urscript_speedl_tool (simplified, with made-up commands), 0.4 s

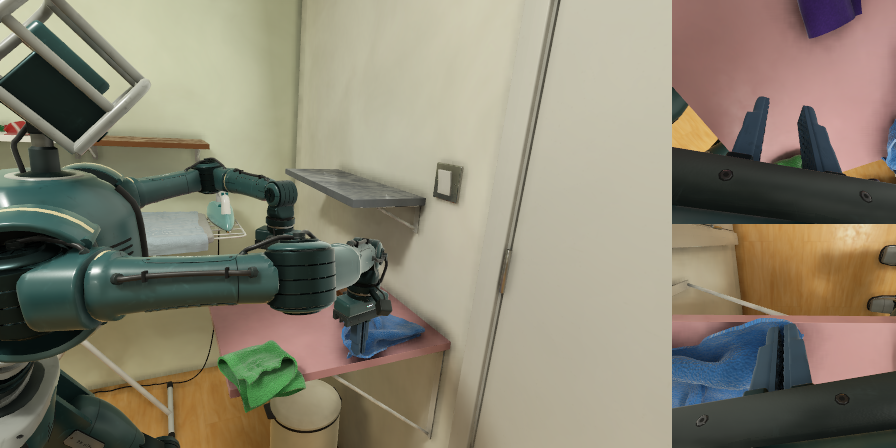R 77 454 713, 1 100 -1, -80 0 -61, 3. L -117 375 877, 0 100 0, 96 0 -28, 28. Base. Camera 490, 2 26 97, 100 -7 0

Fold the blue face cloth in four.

right: speedl(in_tool([0.052, 0.089, -0.007, 0.00, -0.01, -0.10]), a=5)
right: rq_move(255)
left: speedl(in_tool([0.000, 0.000, 0.000, 0.00, 0.00, 0.00]), a=5)
left: rq_move(190)
set_base([0.000, 0.000, 0.000])
